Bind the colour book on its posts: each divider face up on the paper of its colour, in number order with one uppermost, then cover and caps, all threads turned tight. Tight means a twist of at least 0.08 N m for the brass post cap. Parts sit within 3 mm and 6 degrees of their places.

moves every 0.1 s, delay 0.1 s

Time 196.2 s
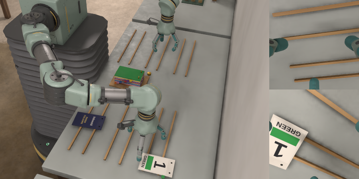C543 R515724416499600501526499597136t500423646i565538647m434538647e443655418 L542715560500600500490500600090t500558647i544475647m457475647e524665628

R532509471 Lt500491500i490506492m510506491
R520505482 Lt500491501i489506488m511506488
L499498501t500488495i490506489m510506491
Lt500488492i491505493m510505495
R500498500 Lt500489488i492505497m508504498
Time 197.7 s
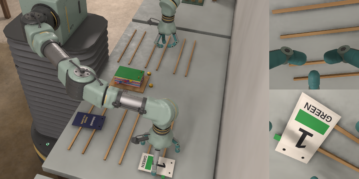C543 R526728406500600500525500597136t500423646i565538647m434538647e459658427 L543715560500600500489500599029t500524633i519489632m481489632e524665628

hold
R497507500t500509500i494496500m506496500
R496516499t500513500i490494500m510494500
R495523499t500511500i491494500m510494500
R496523500t500507500i491494500m509494500
R498517501t500504500i497498500m504498500
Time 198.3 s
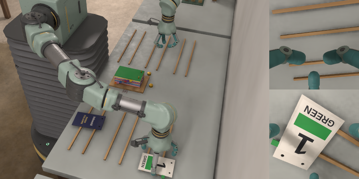C543 R525734405500600500525500597111t500436646i555532647m445532647e459661427 L543715560500600500489500599030t500523632i520489632m480488632e524665627

Rt500504500i496498500m504498500
R499503502t500503500i500500499m500500499
Rt500498501i494497500m506496500
Rt500501501i491495500m509495500
hold
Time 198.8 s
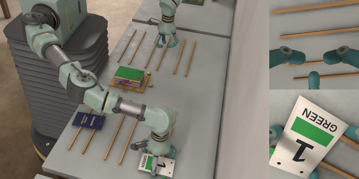C543 R525736405500600500525500597100t500438647i549529647m452528647e459663428 L543715560500600500489500599030t500523632i520489632m480488632e524665628

Rt500507500i491495500m508495500
Rt500508500i491494500
Rt500506500i493495500m502497500
Rt500504500i495495500m500497500
Rt500503500i497496500m499497500
Rt500502500m499498500
Ri498497500
R498495502m499499500
R495487511t500502500i498498500
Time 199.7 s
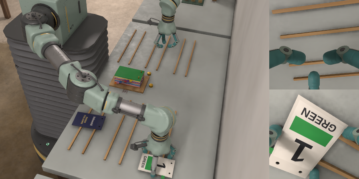C543 R525736405500600500525500597097t500438647i548528647m455527647e459663428 L543715560500600500489500599030t500523632i520489632m480488632e524665627

R491478523499501500500
R485475542i499499500
R480477557
R476481568500501500500
R475483573
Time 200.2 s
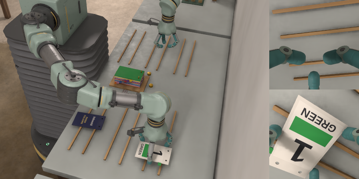C543 R521730418500600499526501597097t500438647i547528647m454527647e452658423 L543715560500600500489500599030t500523632i520489632m480488632e524665628

R475484574
R475484574501501500500
R475485574e503493501
R475484574
R475484574
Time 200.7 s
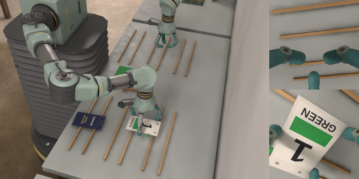C543 R512723449501600499527501596097t500438647i547528647m454527647e447655420 L543715560500600500489500599030t500523632i520489632m480488632e524665627

R475484574
R475484573501501500500
R475485573
R475487573
R475489574
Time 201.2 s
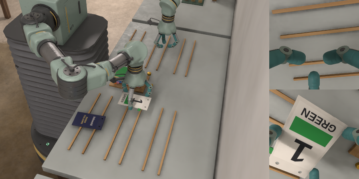C543 R504718474501600500528500596097t500438647i547528647m454527647e453654423 L543715560500600500489500599030t500523632i520489632m480488632e524665627

R475492574500501501500
R475495574
R474498574
R474499574501501500500
R475500572
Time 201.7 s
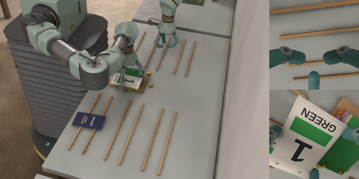C543 R494716506500600499529501596097t500438647i547528647m454527647e473656440 L543715560500600500489500599030t500523632i520489632m480488632e524665627

R476502568501501500500
R481506553
R487510535
R493509517
hold
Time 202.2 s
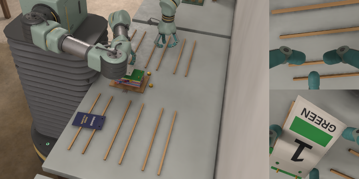C543 R487719526500600499530500595097t500438647i547528647m454527647e484661456 L543715561500600500489500599030t500523632i520489632m480488632e524665627

hold
R499500500
hold
R499499500 L499499500
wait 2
R499499498
hold
